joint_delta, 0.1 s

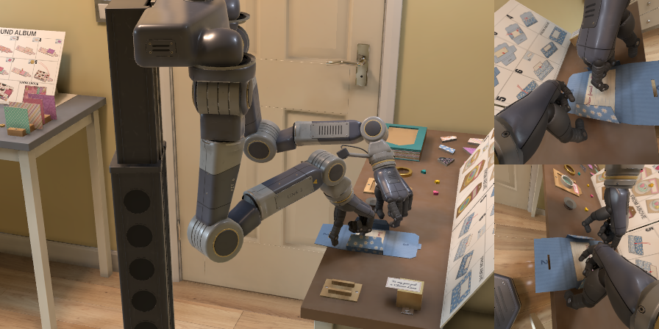R joints -80 -4 49 105 5 -70 -3, 371 -19 18, -8 -5 -100, 82 57 -9, 47, tips 15 7 119, 14 95 120, 6 44 74, -10 40 66, -21 39 60. L joints 19 24 -36 78 46 -75 -58, 480 47 22, 1 -3 -100, -30 95 -3, 24, tips 16 -20 107, 16 -74 108, 6 -43 74, -10 -40 66, -21 -39 59. Torso joints 630. Base. Camera 100 -1560 857, 2 92 -38, 100 -2 -1

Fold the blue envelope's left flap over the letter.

R502511505489493485491498t500502496i501493495m501500500r500500499l500500499 L449490578500475480483501t501500500i500500500m500500500r500500500l500500500 T499 B500500500
